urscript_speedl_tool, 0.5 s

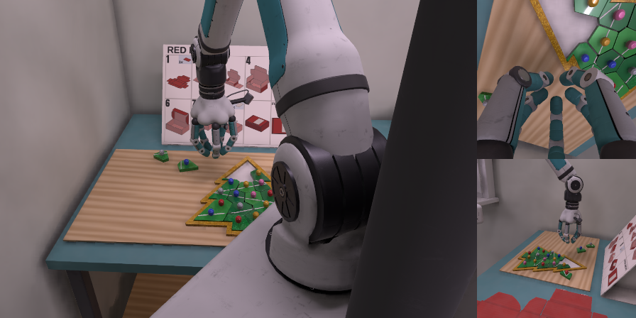R -61 530 860, 0 100 0, -43 0 -90, 25, tips 0 -20 147, 19 -6 147, 12 16 147, -12 17 147, -19 -6 147. Base. Camera 1412, 0 55 84, 100 0 0

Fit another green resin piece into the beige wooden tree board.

speedl(in_tool([-0.209, -0.017, 0.001, 0.00, -0.01, 0.13]), a=5)
rq_move(215)
set_thumb([0.000, 0.000, 0.000])
set_index([0.000, 0.000, 0.000])
set_middle([0.000, 0.000, 0.000])
set_ring([0.000, 0.000, 0.000])
set_little([0.000, 0.000, 0.000])
set_base([0.000, 0.000, 0.000])
